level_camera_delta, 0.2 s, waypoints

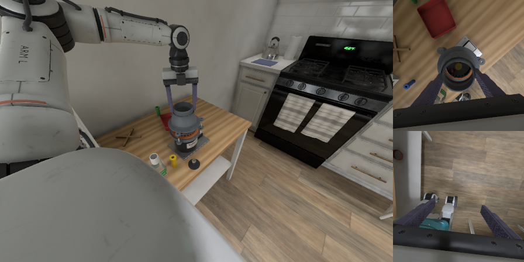R 315 208 -55, 0 100 0, 71 0 -71, 128. L -60 314 503, 0 100 1, 99 0 15, 87. Base. Head 45 42. Camera 563, 0 67 74, 100 0 0

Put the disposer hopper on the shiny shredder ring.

R500500500 L500510500500500500490 B500500500
